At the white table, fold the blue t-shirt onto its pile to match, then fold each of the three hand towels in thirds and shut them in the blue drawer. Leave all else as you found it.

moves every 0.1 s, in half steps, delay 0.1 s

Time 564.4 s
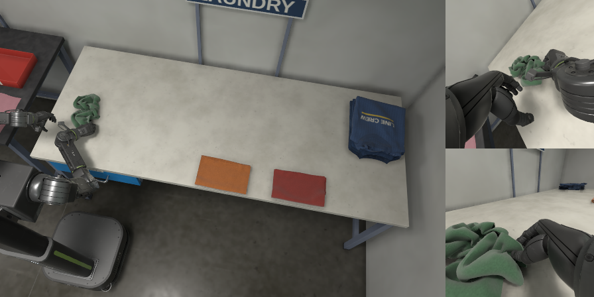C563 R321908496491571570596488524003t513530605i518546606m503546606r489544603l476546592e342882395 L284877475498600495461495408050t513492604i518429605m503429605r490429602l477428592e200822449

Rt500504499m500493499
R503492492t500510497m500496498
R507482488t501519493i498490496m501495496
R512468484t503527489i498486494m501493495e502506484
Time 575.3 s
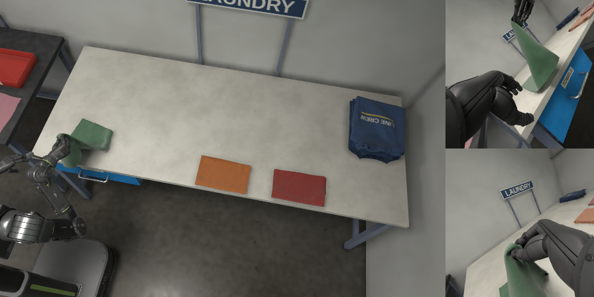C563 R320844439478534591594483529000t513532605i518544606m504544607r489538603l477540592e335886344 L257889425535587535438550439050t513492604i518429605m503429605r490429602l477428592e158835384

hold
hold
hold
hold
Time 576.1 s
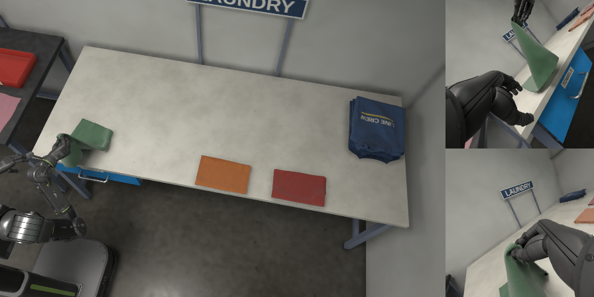C563 R320844439478534591594483529000t513532605i518544606m504544607r489538603l477540592e335886344 L257889425535587535438550439050t513492604i518429605m503429605r490429602l477428592e158835384

hold
hold
hold
hold
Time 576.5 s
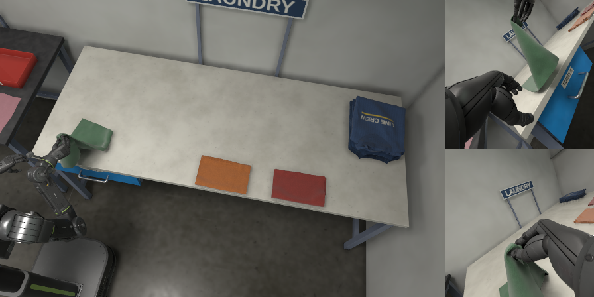C563 R320844439478534591594483529000t513532605i518544606m504544607r489538603l477540592e335886344 L257889425535587535438550439050t513492604i518429605m503429605r490429602l477428592e158835384

hold
hold
hold
hold
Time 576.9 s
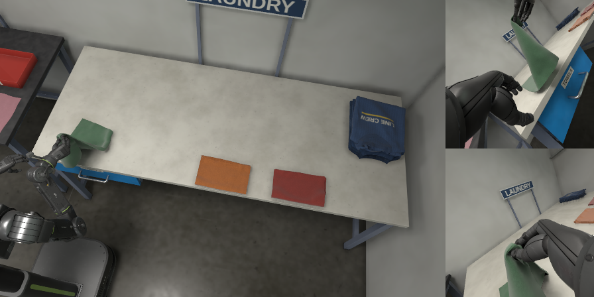C563 R320844439478534591594483529000t513532605i518544606m504544607r489538603l477540592e335886344 L257889425535587535438550439050t513492604i518429605m503429605r490429602l477428592e158835384

hold
hold
hold
hold
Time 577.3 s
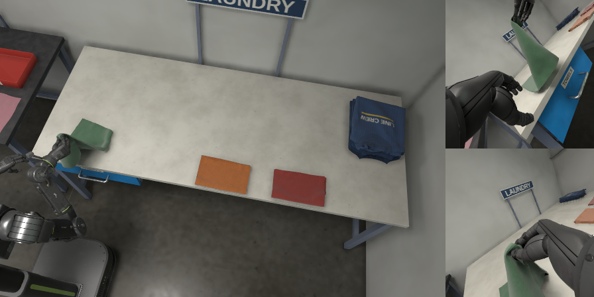C563 R320844439478534591594483529000t513532605i518544606m504544607r489538603l477540592e335886344 L257889425535587535438550439050t513492604i518429605m503429605r490429602l477428592e158835384

hold
hold
hold
hold
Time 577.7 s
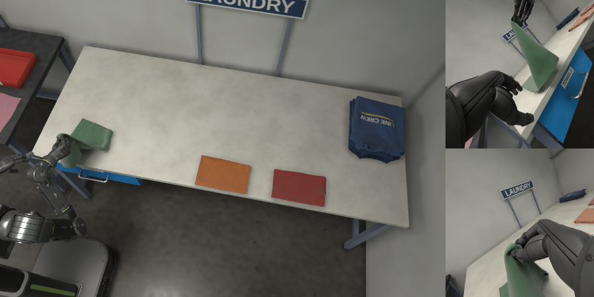C563 R320844439478534591594483529000t513532605i518544606m504544607r489538603l477540592e335886344 L257889425535587535438550439050t513492604i518429605m503429605r490429602l477428592e158835384

hold
R497510508 L498496499i500501500
R493520520498500499500 L496494499499500502500t500499500m500501500r500501500l500501500
R490530527497500500500 L496494499498502503500
R489532532497498500500 L494494501m499500500
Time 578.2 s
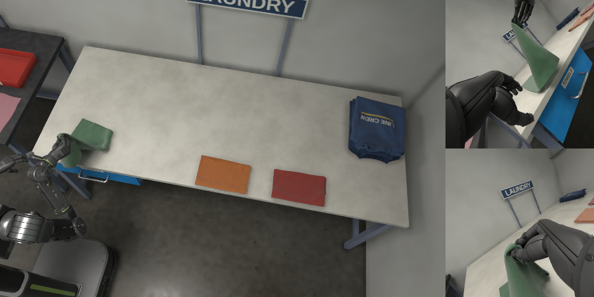C563 R320845440478534591594483529000t513532605i518544606m504544607r489538603l477540592e334886344 L256889425535587535438550439049t513492604i518430605m503430605r490429602l477428592e157835384

R489532532497498500500 L494494501498502503500i500501500m500501500
R489532532497498500500 L493492500498500503500i499500500m501500500r500501500
R487532530 L493492500498500503500t500494500i500503500m500501500l500501500
R487534530497500500500 L493492500498500503500t500499500i500501500m500501500
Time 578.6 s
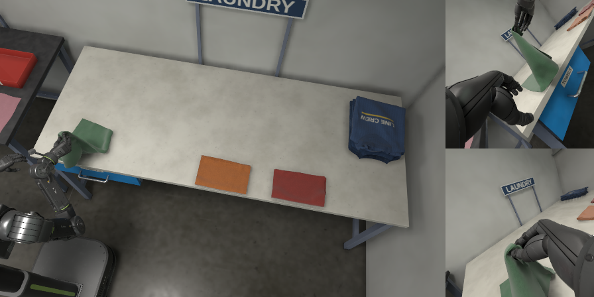C563 R318850445477536591594484530000t513532605i518544606m504544607r489538603l477540592e333886346 L255888425534588533437548439048t513491604i518430605m503430605r490430602l477429592e157833384

R487536528496498499500e498496513 L496494499
R487538528494498498500 L496494499498500503500
R486540525494496498500 L496494499
R486542525493496500500 L496494499498500503500
